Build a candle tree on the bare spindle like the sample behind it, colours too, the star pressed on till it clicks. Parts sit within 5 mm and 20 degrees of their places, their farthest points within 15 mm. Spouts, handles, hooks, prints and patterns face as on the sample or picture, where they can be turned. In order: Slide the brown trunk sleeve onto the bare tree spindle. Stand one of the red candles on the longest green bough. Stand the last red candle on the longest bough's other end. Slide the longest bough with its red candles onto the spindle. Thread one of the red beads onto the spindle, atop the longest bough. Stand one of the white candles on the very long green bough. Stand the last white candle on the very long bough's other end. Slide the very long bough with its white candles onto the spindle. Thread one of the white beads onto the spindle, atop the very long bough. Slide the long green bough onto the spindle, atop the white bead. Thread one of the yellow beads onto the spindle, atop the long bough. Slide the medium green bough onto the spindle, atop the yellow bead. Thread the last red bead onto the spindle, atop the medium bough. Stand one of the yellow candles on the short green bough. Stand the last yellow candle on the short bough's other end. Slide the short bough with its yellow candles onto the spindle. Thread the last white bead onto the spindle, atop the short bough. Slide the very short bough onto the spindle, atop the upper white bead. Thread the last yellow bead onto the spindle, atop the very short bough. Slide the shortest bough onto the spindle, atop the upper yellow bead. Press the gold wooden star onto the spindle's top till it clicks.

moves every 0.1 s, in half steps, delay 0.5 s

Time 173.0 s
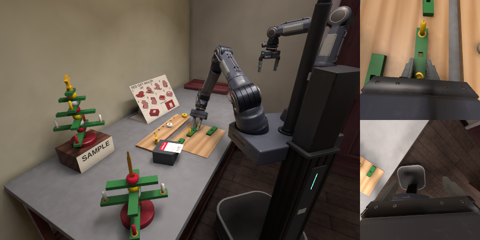C527 R642578568500600500596500528110e692503509 L523663529472582450413500550029e561542531

L461454397498486500500
L461454397498486500500
L461452397500486500500
L463452397500486500500
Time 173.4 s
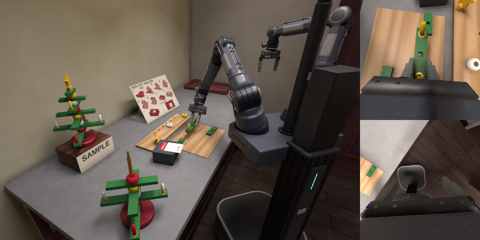C527 R642578568500600500596500528110e692503509 L518650517474582449411500545029e557530522

L463454399500486502500
L461454399498486502500
L461452399498486500500
L461452397498486500500
